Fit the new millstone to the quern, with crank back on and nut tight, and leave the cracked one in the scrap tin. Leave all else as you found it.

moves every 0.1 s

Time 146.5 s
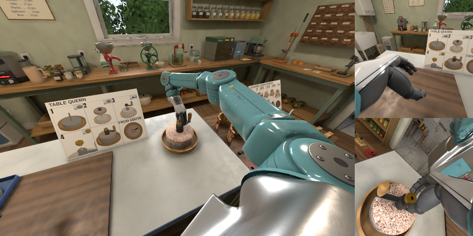C538 R503600373500600500539500408033t515523625i524571625m506571625e536540345 L384587272534577554584500446058t515490625i524417626m506417625e388550160 E458538

Rt500500499i500495500m500495500
Ri500495500m500495500
Rt500506499i500499500m500499500
Rt501514498i500497499m500497499
Rt502520495i499494498m500494497
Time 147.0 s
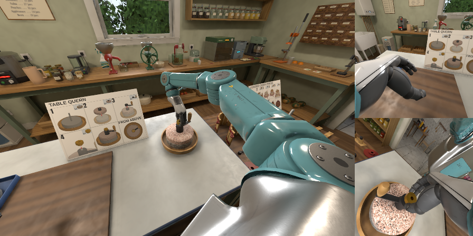C538 R503600373500600500539500408030t515524625i524568626m506569626e536540345 L384587272534577554584500446058t515490625i524417626m506417625e388550160 E458538

Rt502520495i499492498m500493497
R501500500500502500500m500492497
R501500499500510500500e504498501
R501500499500521500500
R500500500500536500500t502519495
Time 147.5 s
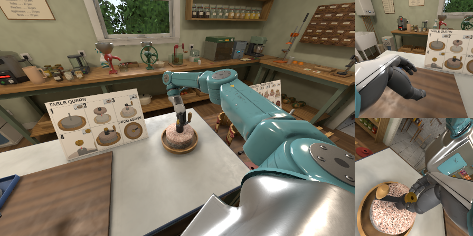C538 R503600373500600500525500403028t515525624i524568625m507569625e538539345 L385587272534577554584500446058t515490625i524417626m506417625e388550160 E458538

R501500500500549500500e536501501
R501500500500554500500
R501500500499555501500e554497495
R500500500500556501500
R500500500500556501500
